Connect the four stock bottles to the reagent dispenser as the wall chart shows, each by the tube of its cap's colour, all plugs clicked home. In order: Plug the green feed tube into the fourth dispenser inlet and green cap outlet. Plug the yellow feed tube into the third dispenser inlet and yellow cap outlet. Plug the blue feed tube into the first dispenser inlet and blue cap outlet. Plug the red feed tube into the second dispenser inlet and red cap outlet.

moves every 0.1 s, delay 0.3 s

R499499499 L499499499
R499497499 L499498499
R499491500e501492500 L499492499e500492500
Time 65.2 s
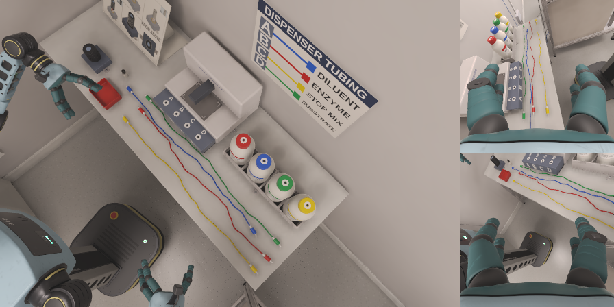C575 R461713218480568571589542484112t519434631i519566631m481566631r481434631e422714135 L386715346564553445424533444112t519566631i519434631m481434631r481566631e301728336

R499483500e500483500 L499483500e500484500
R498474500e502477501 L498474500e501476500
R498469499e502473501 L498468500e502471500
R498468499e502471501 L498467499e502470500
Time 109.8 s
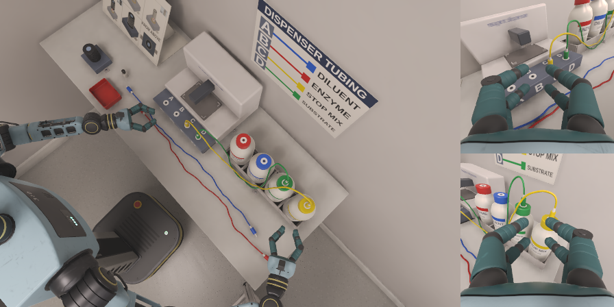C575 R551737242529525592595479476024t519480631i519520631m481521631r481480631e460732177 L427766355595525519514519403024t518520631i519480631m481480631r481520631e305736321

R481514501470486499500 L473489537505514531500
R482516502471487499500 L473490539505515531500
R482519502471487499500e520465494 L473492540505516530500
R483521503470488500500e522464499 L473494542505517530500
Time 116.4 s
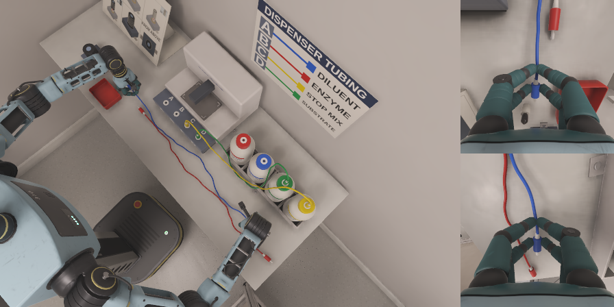C575 R526785251497600506585499553000t519492632i519506632m481512630r481487630e479719189 L399784393504600493426499433000t518505631i519493632m481485630r481510631e338720348

R498443516527513502500 L504469486492488474500
R499447516528513502500e493486475 L504473487492488473500
R500453516528512503500e490491477 L504478488492487473500
R500456516528512502500e488499482 L505481488492487473500
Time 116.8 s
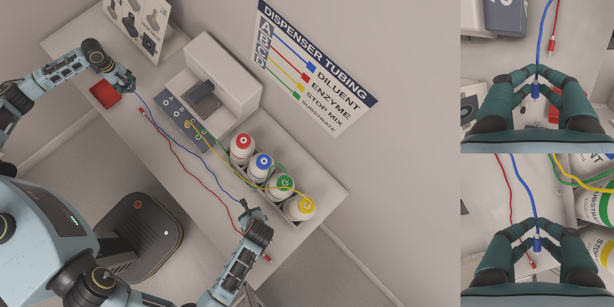C575 R525764257498596528590489542000t519492632i519506632m481512630r481487630e479713181 L402769388528595489436510424000t518505631i519493632m481485630r481510631e325718347

R500460516528512502500 L506484489492487473500
R500463516528513502500 L506487489492488473500
R501466517528513502500 L507490490492488474500
R501469517528513502500 L508492490491487474500
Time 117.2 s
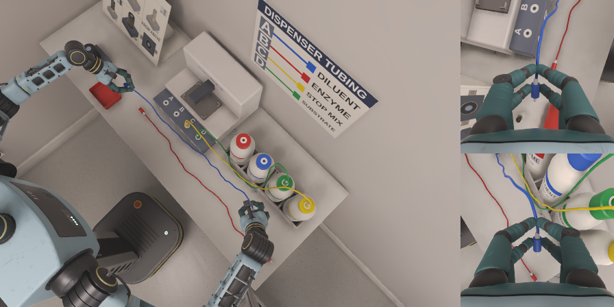C575 R525747263502583555595481524000t519492632i519506632m481512630r481487630e476710173 L404761384556582487452520415000t518505631i519493632m481485630r481510631e313719343

R502471518528513502500 L510494490491487474500
R502474519528513502500 L512497490491487474500
R503476521528513502500 L514500491490486474500
R503479523528513502500 L516502492490486475500
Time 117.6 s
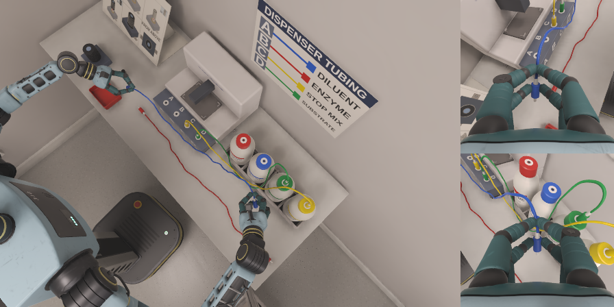C575 R525735270511563577598478504000t519492632i519506632m481512630r481487630e470716171 L407757380579561490470523407000t518505631i519493632m481485630r481510631e305723336

R504483526527513502500 L519505493490486475500
R506487529527513502500 L523508494490486475500
R508492534528514502500 L529513495491486475500
R511497538527513502500i500462470 L534516496491486476500i500538471
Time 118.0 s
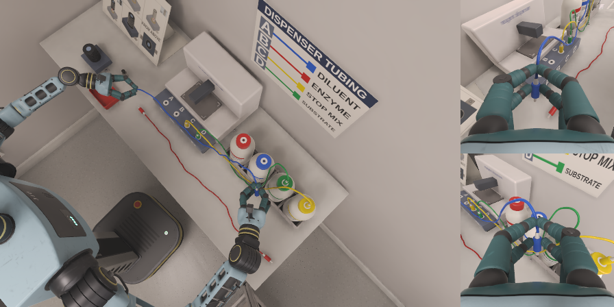C575 R527727277522537590597483484000t519492632i519506632m481512630r481487630e464726174 L412756377594535498491518402000t518505631i519493632m481485630r481510631e305732326

R513504542524511501500 L540519498493488479500
R514508542519509501500 L542520501494490484500
R512511537512506500500 L537517501496494490500
R509510529 L529513501498497495500
